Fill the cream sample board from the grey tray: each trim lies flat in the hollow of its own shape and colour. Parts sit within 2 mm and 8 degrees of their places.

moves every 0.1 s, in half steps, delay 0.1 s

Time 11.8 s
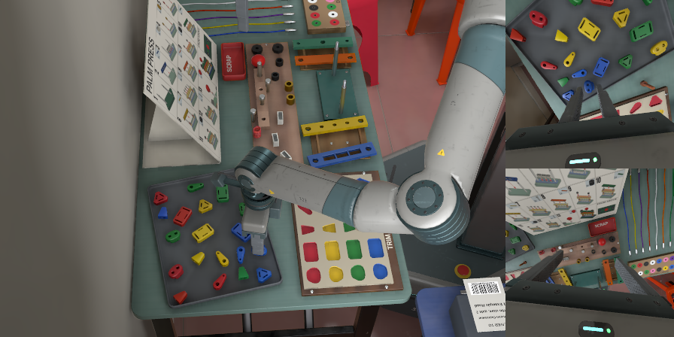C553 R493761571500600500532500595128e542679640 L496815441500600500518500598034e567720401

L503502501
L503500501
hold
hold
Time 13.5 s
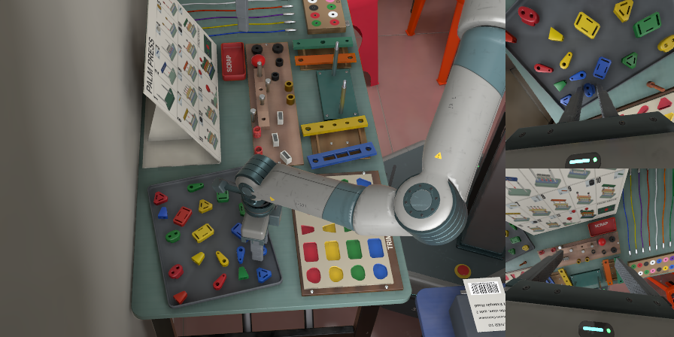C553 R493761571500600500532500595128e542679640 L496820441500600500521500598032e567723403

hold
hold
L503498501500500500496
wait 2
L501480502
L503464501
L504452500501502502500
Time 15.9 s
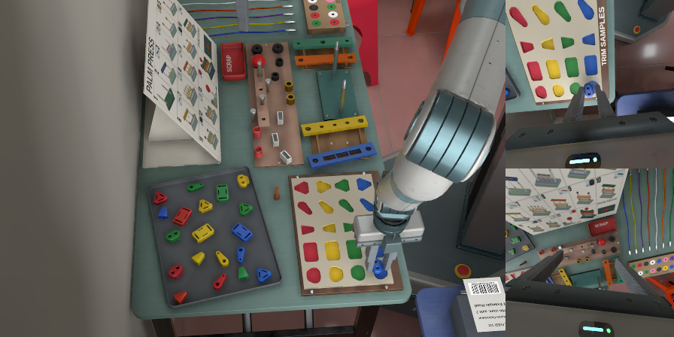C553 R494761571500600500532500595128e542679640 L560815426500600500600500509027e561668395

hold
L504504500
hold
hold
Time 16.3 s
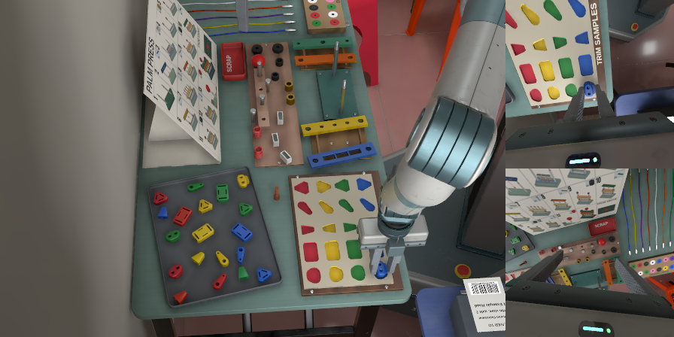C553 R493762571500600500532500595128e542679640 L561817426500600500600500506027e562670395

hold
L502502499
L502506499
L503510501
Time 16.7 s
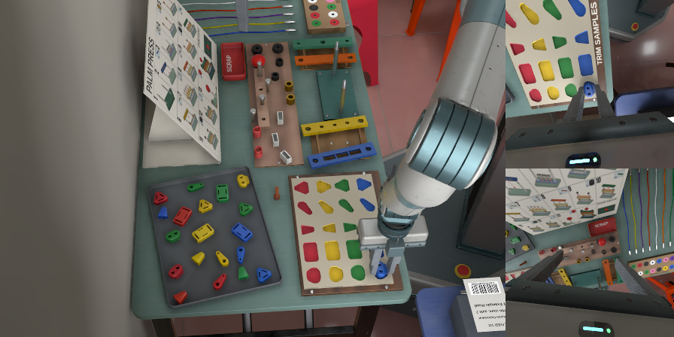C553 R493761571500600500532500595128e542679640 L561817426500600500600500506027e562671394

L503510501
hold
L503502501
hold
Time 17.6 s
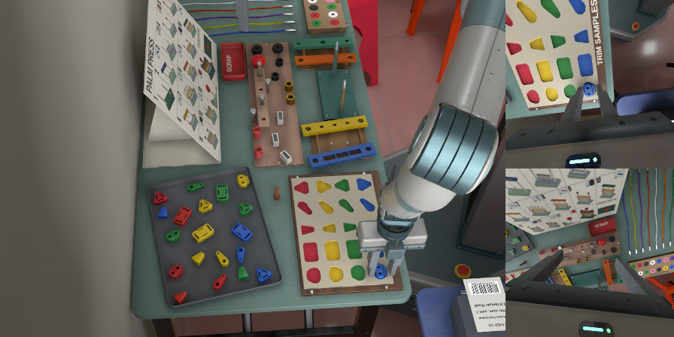C553 R493761571500600500532500595128e542679640 L561819426500600500600500506037e563673394

hold
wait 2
L503484501
L503470501
L498462501
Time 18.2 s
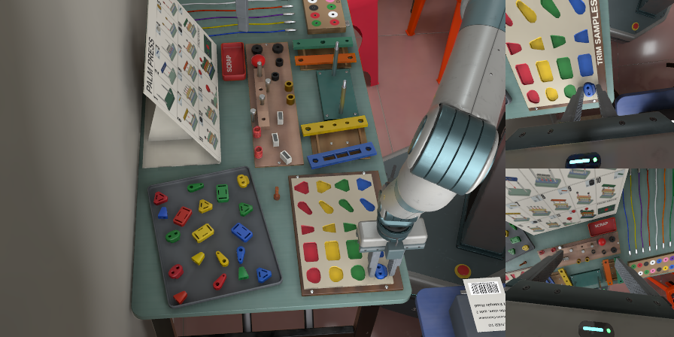C553 R493761571500600500532500595128e542679640 L561819426500600501600500506032e563673394

L489464501
L462472498
L435478498498498501500
L439486498e483488510
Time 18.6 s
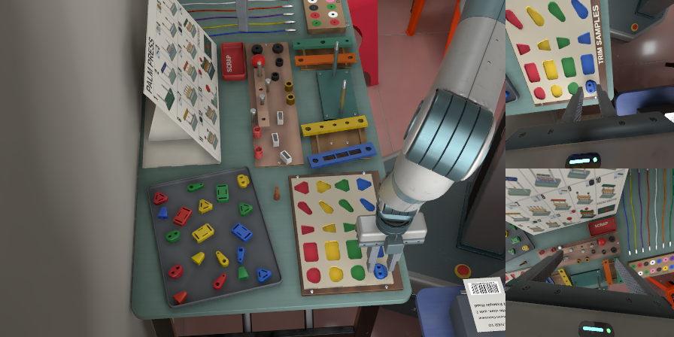C553 R493761571500600500532500595128e542679640 L559814426500600500600500506032e561667396

L462492501500498500500e498496501
Le512504493
hold
Le519506489
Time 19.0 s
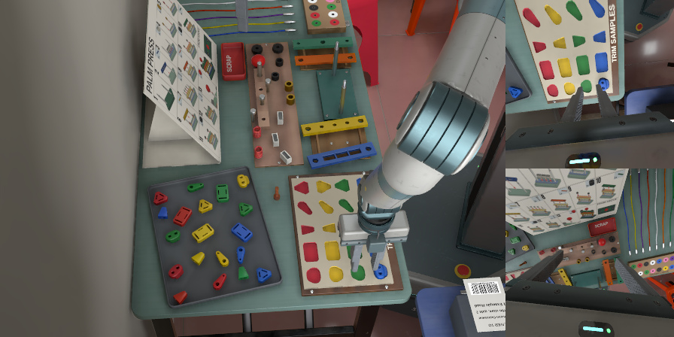C553 R493762571500600500532500595128e542679640 L551812426500600500600500508032e559665396

Le521506488
L487498501500500500506
L437498499498498501500e506514494
L385498496498496501500e501532497
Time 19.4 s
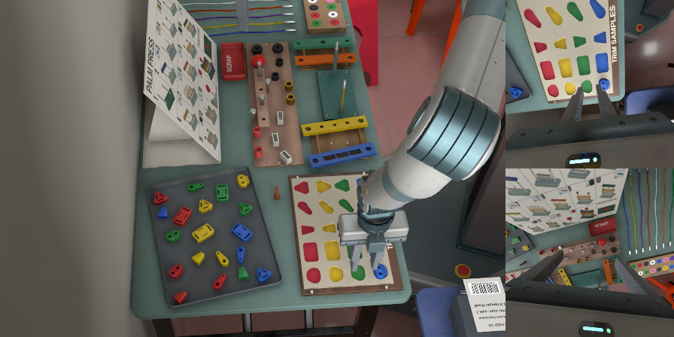C553 R493761571500600500532500595128e542679640 L551812426500600500600500508037e562666395

L347498497500494500500
L332496499500492500500
L330496500501492502500
L340500501501492502500
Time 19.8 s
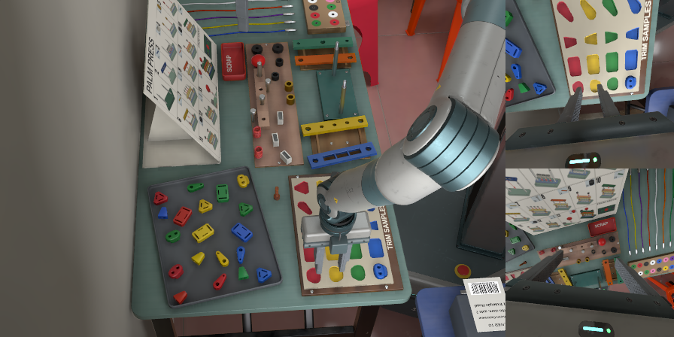C553 R493762571500600500532500595128e542679640 L530813425500600499599500510038e563673394

L359504499
L385510501500494500500
L418514501500496500500
L448518502
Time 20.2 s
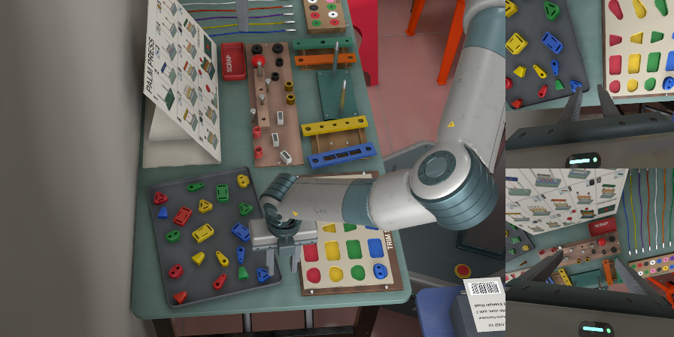C553 R493761571500600500532500595128e542679640 L506813424500600500599500514038e568696393

L474518503
L489514501
L498510501
hold
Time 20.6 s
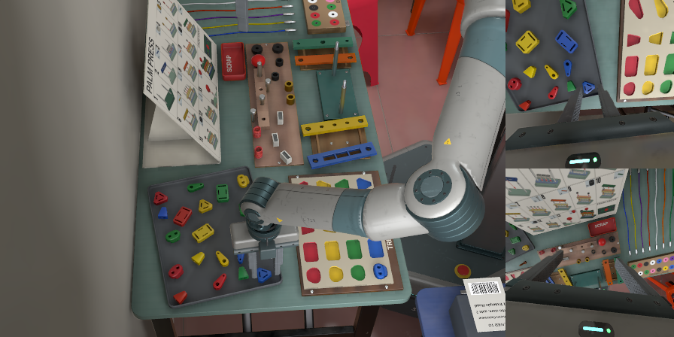C553 R493762571500600500532500595128e542679640 L499816425501600500599499515038e568708396

hold
hold
hold
L504504502
L505510502
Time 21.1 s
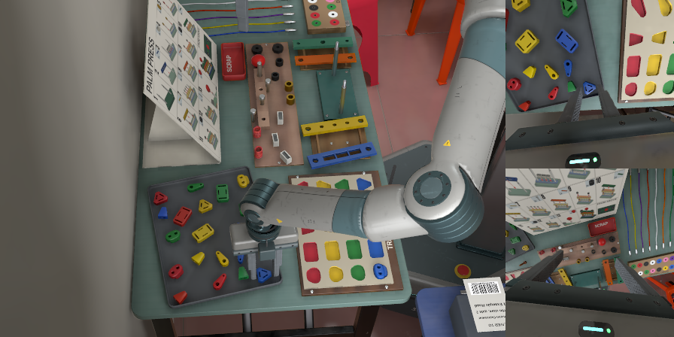C553 R493761571500600500532500595128e542679640 L499817424500600500599500515038e568708396

L505514502501502502500
L503514501
hold
L503502501500500500500
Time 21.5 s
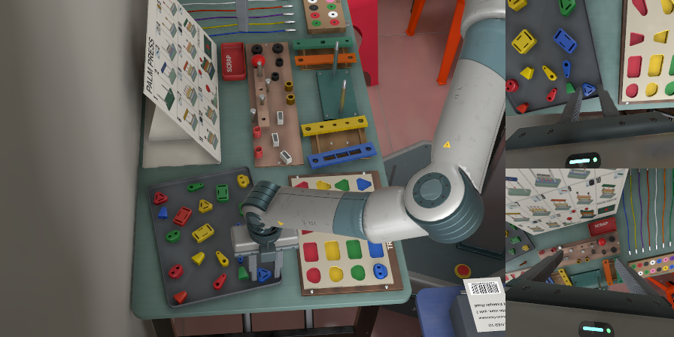C553 R493761571500600500532500595128e542679640 L499819425500600500599500514038e569710397

hold
L503498501500500500489
hold
hold
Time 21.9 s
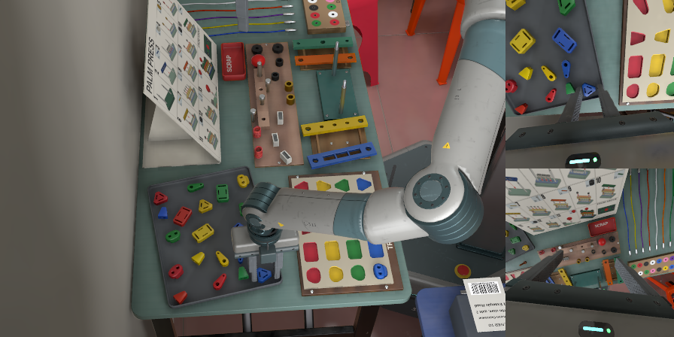C553 R493761571500600500532500595128e542679640 L499820424500600500599500514036e569711397

hold
hold
L501498502500500500496
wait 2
L503498501
hold
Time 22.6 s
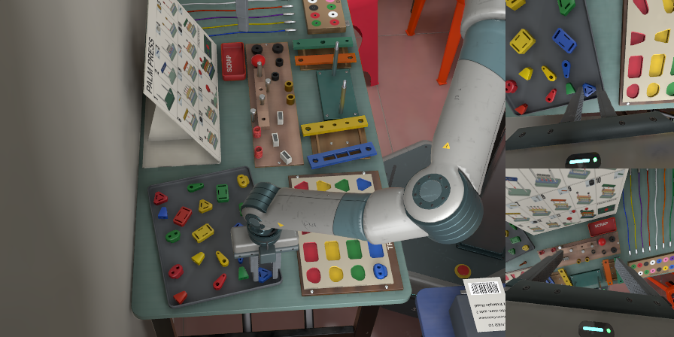C553 R493761571500600500532500595128e542679640 L499820425500600501599500514030e569711397

hold
L503480501
L503464501
L504452502
L513454511
L535462533
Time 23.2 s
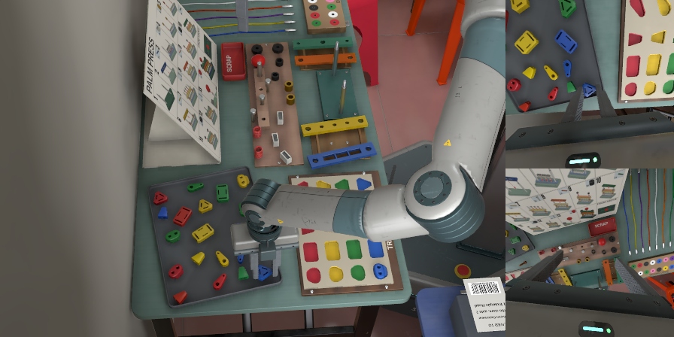C553 R493762571500600500532500595128e542679640 L499816425500600500599500514030e568707396

L561472560500502500500
L592482590500504500500
L618490615
L633494629502504499500
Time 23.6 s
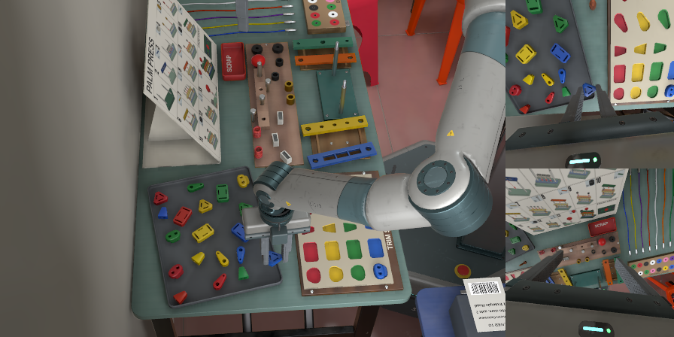C553 R493762571500600500532500595128e542679640 L506812432499600500599501513030e569699394

L640496637502506499500
L641496639
L641498639502506499500
L637500636
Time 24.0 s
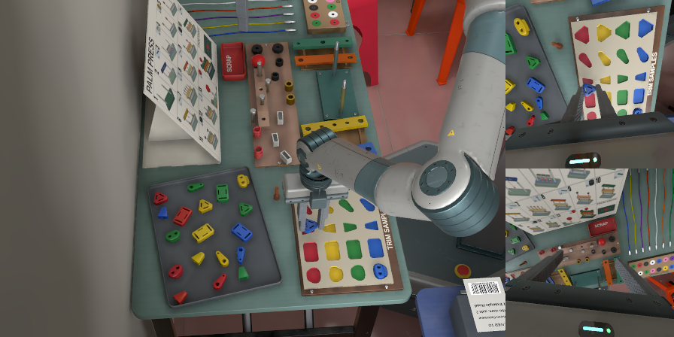C553 R493761571500600500532500595128e542679640 L528811453499600500599501510030e571700393

L631502630502504499500
L617506618500504500500e549638541
L600510600500504500500e547628547
L574516573
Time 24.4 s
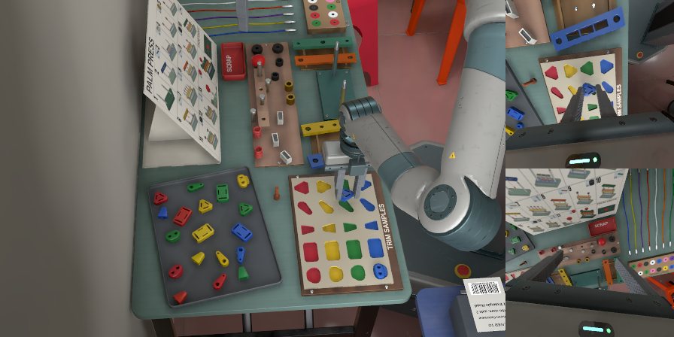C553 R493761571500600500532500595128e542679640 L548812473500600500600500508030e577719397

L550518548
L529518527
L514516513
L507512505
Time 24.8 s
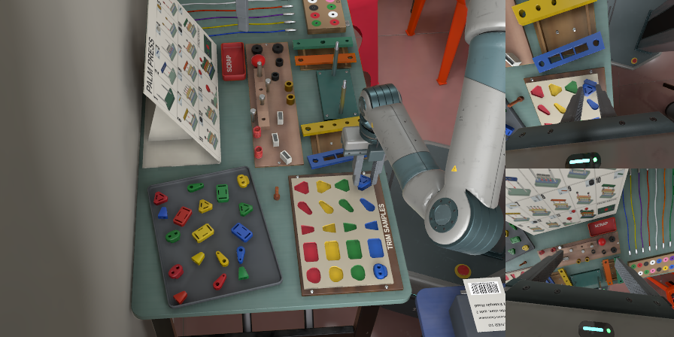C553 R493761571500600500532500595128e542679640 L558815483500600500600500507030e583733403

L504508502
hold
hold
hold
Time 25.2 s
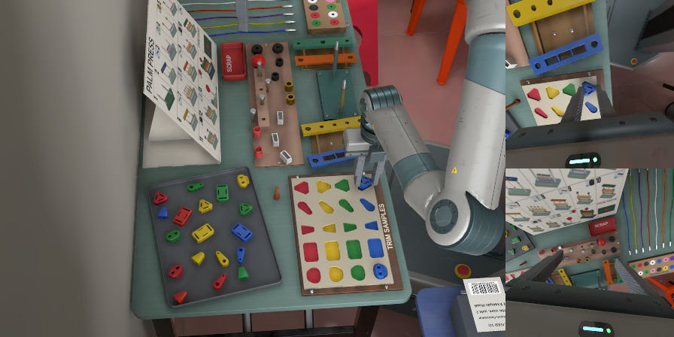C553 R493762571500600500532500595128e542679640 L559817484500600500600500507030e583734404

L500500500
L498502501
L498506501
L501510502
L501510502
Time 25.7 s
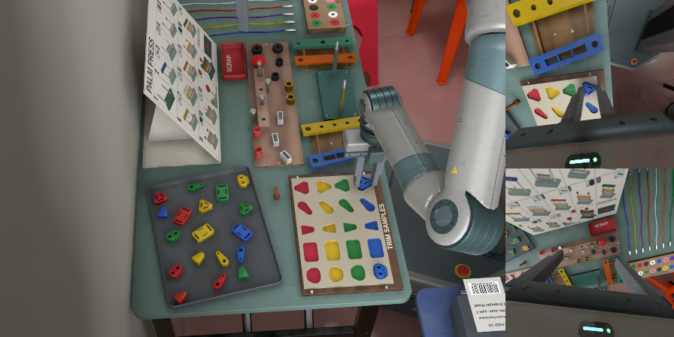C553 R493761571500600500532500595128e542679640 L558817484500600500600500507030e583734404

L503508501
hold
L503502501
hold
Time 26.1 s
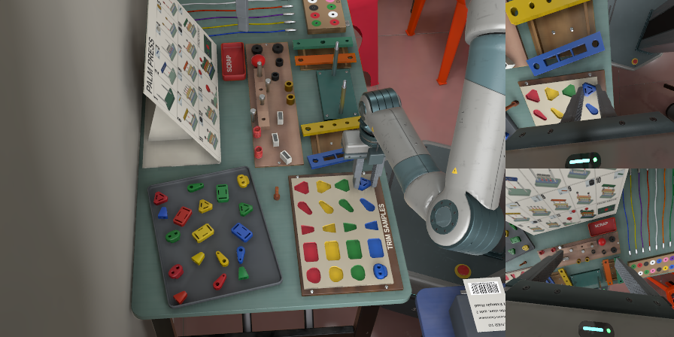C553 R493761571500600500532500595128e542679640 L558819484500600500600500507030e584735404

hold
hold
L503498501500500500510
L503498501500500500504
hold
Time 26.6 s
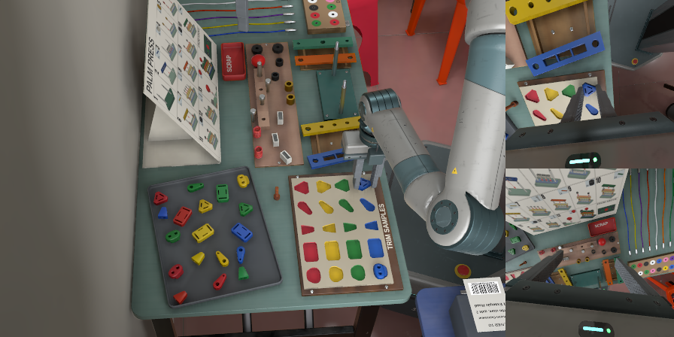C553 R493761571500600500532500595128e542679640 L558819484500600500600500507030e584735404

hold
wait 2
L501476502
L501456502
L498442501
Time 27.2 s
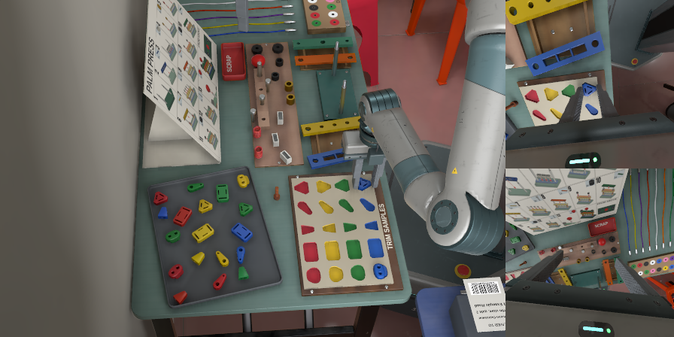C553 R493761571500600500532500595128e542679640 L558819484500600500600500507034e584735404

L493444499
L467454498
L434466496
L391480495
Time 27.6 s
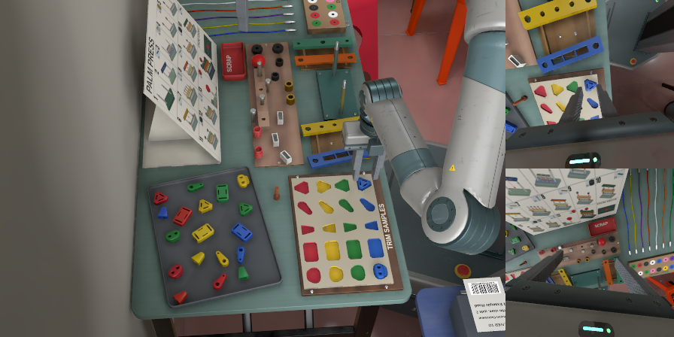C553 R493761571500600500532500595128e542679640 L557810483500600500600500507034e580731403

L356490494500498500500
L334494491
L323496492e434524542
L320494491501498502500
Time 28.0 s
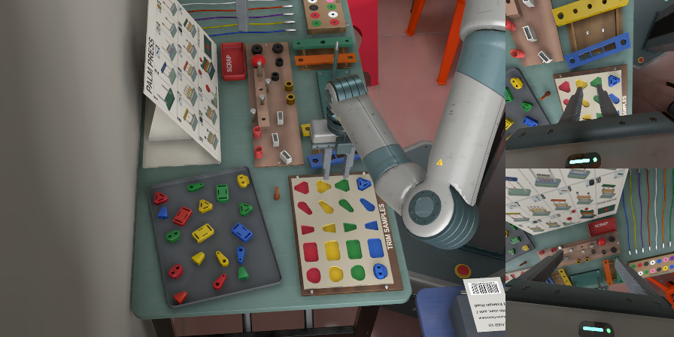C553 R493762571500600500532500595128e542679640 L537808482500600500600500507034e571731405

L320496491
L320496491501498502500
L322496490499496503500
L332502492
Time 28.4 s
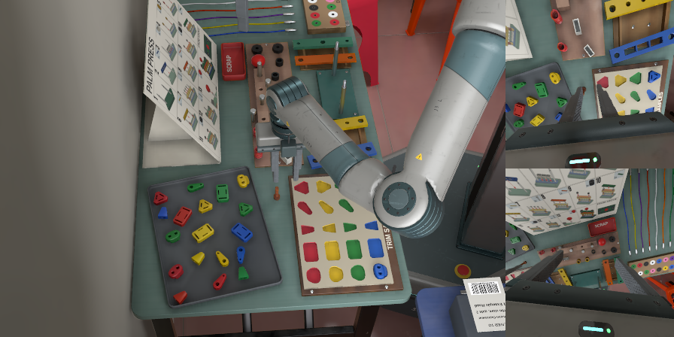C553 R493761571500600500532500595128e542679640 L508808481501600501600499508034e560735414

L349508493
L377518494
L407526495
L444534495
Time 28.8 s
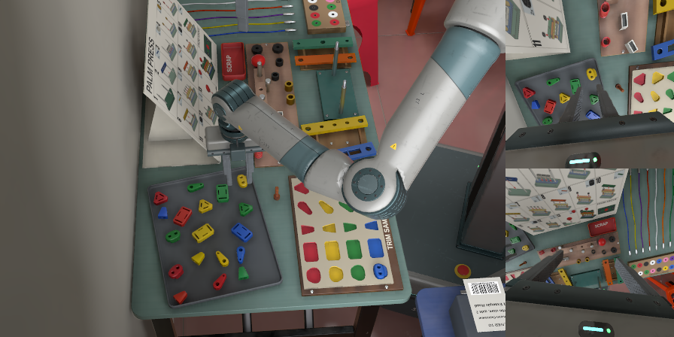C553 R493762571500600500532500595128e542679640 L482809480501600501599499510034e548738425

L471536498
L490532499
L497526499
L500518500
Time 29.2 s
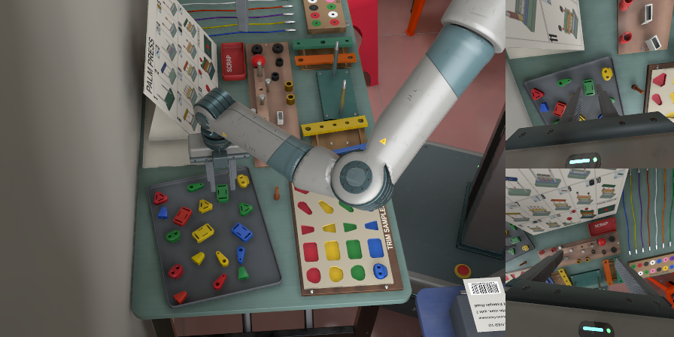C553 R493761571500600500532500595128e542679640 L475815479500600501599500510034e545740430

hold
hold
hold
hold
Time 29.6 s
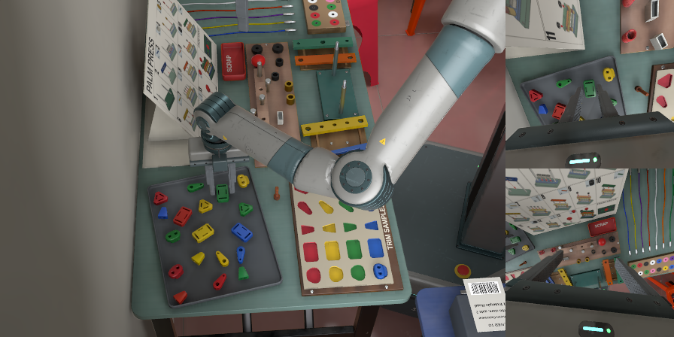C553 R493761571500600500532500595128e542679640 L474817479500600500600500510034e545741430

L503504501
L504510500
L504514500
L503512501
hold
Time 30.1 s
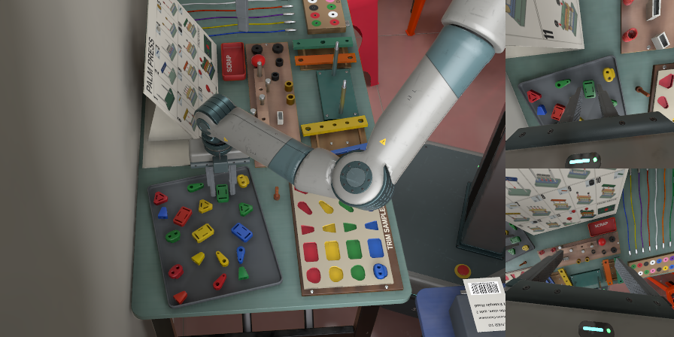C553 R493762571500600500532500595128e542679640 L475819479500600500600500510034e545742431

L501502502
hold
L503498501500500500489
L503498501
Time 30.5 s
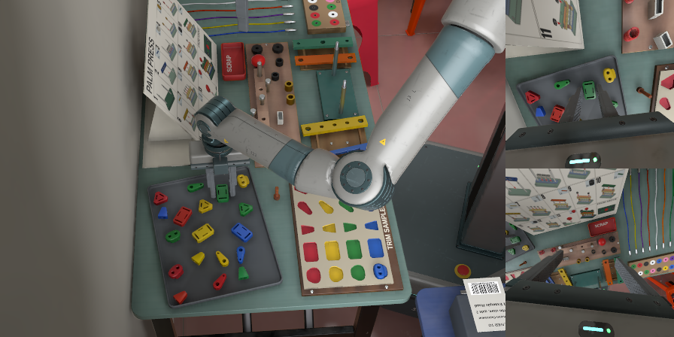C553 R493761571500600500532500595128e542679640 L475820479499600500600500510034e545742431

hold
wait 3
L503476501
L503454501
L504438500
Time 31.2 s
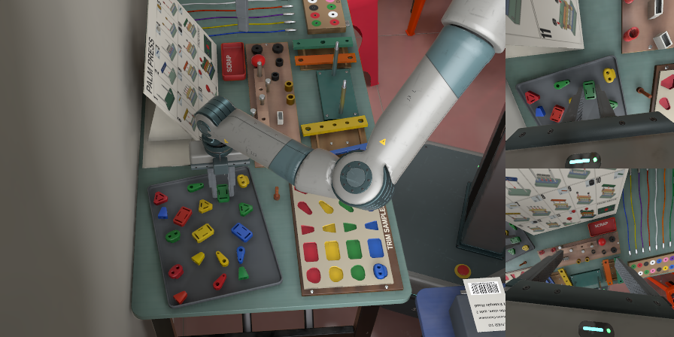C553 R493762571500600500532500595128e542679640 L475820479500600500600500510027e545742431

L511438496
L535450485
L563464469
L599480448
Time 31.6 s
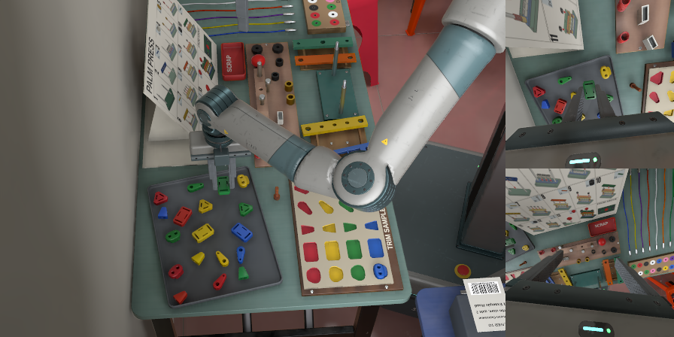C553 R493762571500600500532500595128e542679640 L476811478499600500599501510027e545738427

L627488435e584454404
L646494424499502498500
L654496422
L652496423
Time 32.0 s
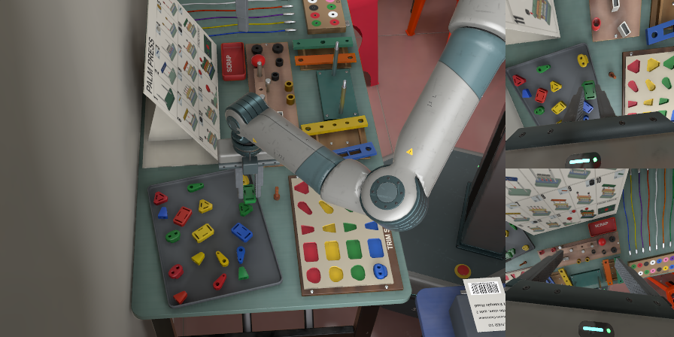C553 R493761571500600500532500595128e542679640 L494809469499600500599501510027e558731412

L648496425501502497500
L643496428
L641498429
L638500431500502500500
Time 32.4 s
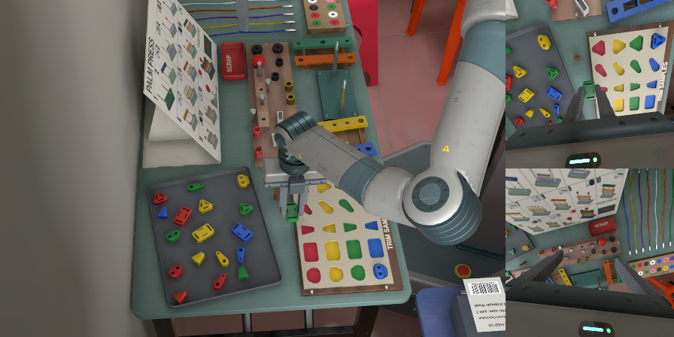C553 R493761571500600500532500595128e542679640 L517809456499600500600501509027e570710396

L636504432
L627508440501504497500
L609516452
L581522465
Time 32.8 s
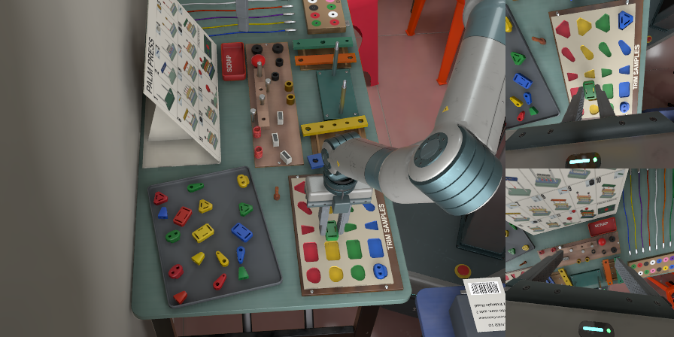C553 R493761571500600500532500595128e542679640 L538810445498600499600502508027e565680393

L553528477
L532528487
L515526494
L506520499
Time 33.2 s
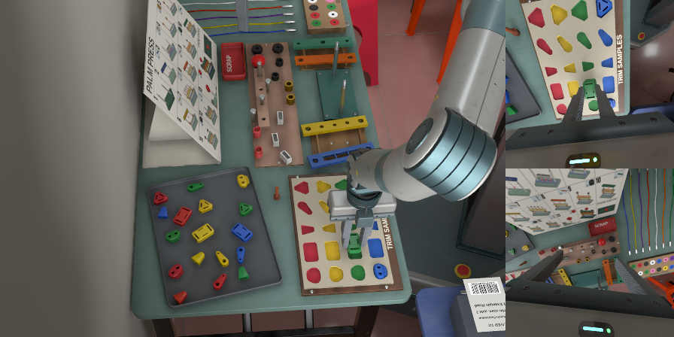C553 R493761571500600500532500595128e542679640 L548814440500600500600500507027e563677394

L502512499
hold
hold
hold
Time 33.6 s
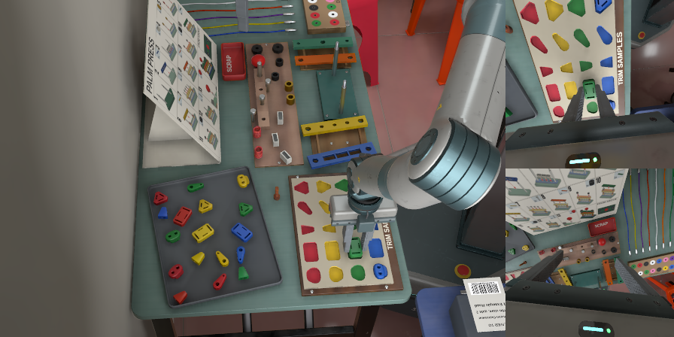C553 R493761571500600500532500595128e542679640 L548817440500600500600500507027e565680393

hold
L501500502500502500500
L501502502
L501506502
L503508501500502500500
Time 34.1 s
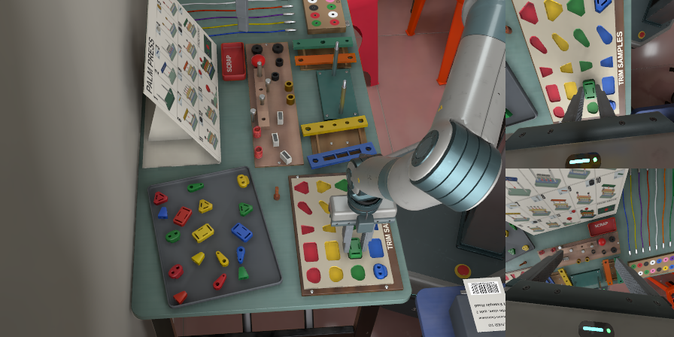C553 R493762571500600500532500595128e542679640 L548817440500600500600500506027e566681393

L503508501
L503508501
hold
L503500501501500502510
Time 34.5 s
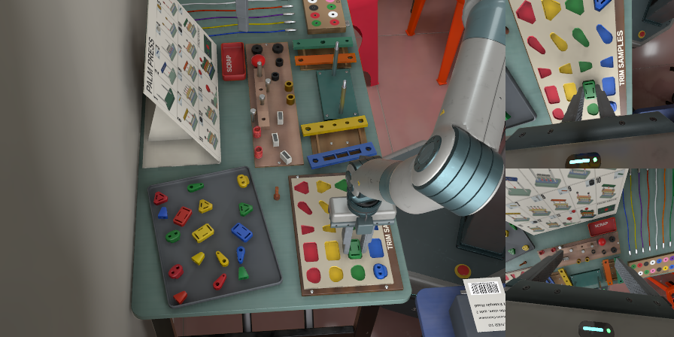C553 R493761571500600500532500595128e542679640 L548819440500600500600500506027e567683392

L503498501501500502505
hold
hold
hold
hold
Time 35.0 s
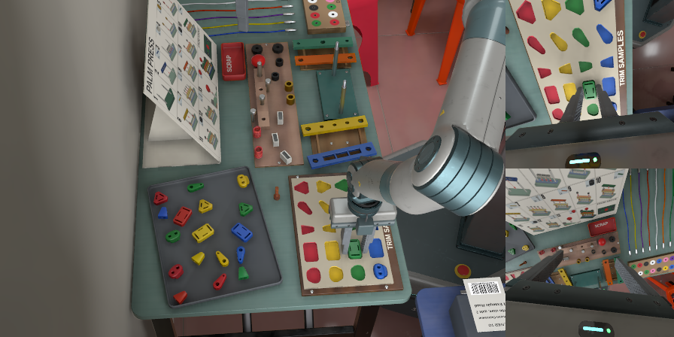C553 R493762571500600500532500595128e542679640 L548819440500600501600500506033e567683392

L503484501
L501472502
L498464501
L491464500500498500500
L464470497500494500500
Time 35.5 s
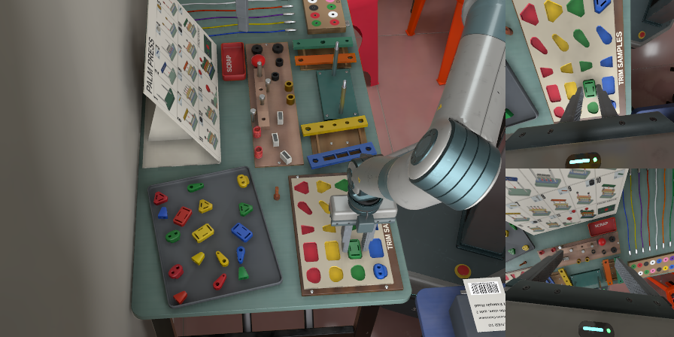C553 R493761571500600500532500595128e542679640 L548816440500600501600500506033e565679393

L432478493500488500493
L392488492500482500500
L363494490500478500500
L346496488500476500500
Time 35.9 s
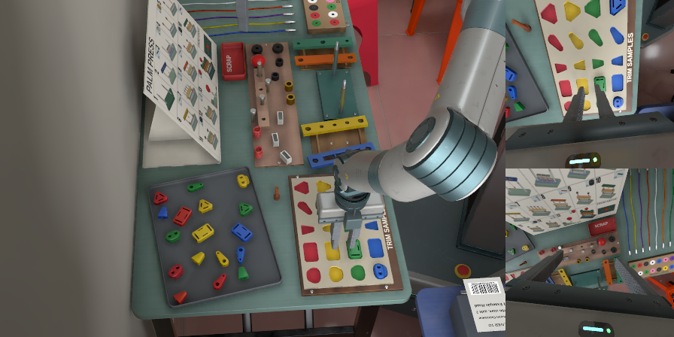C553 R493761571500600500532500595128e542679640 L539813439500600500599500511026e563677394

L341496487500476500500
L340496489500474500500
L341496491500474500500
L342498493500474500500
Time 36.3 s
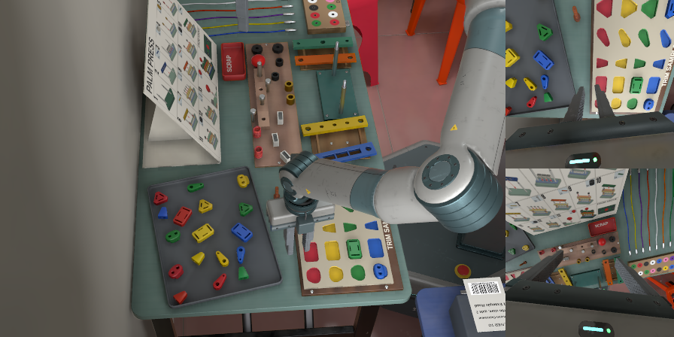C553 R493761571500600500532500595128e542679640 L514813436500600500597500524026e571698393

L344500492498476501500
L361506494498478501500
L381510494498482501500
L415514495497486502500
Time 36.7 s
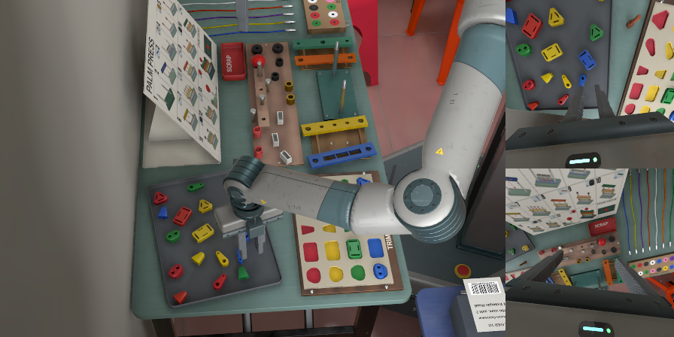C553 R493762571500600500532500595128e542679640 L489813435501600501593499537026e564720403

L443516498
L470516496
L487514498
L496510498499498503500
